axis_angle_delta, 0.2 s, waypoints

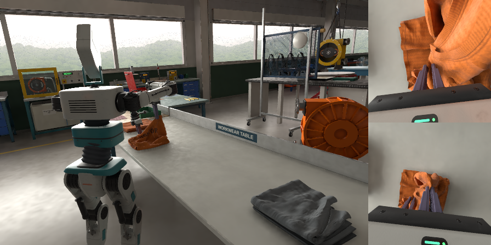R 548 -192 996, 8 -8 -99, -70 -71 0, 3. L 527 -49 833, 12 -12 -98, -70 -71 0, 15. Base. Camera -1158 -834 1417, 94 23 -25, 23 -97 -5

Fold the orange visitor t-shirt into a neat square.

right position: 0.0 0.0 0.0; gripper: 0.0
left position: -0.1 -0.2 0.0; gripper: 0.7
base: 0.0 0.0 0.0
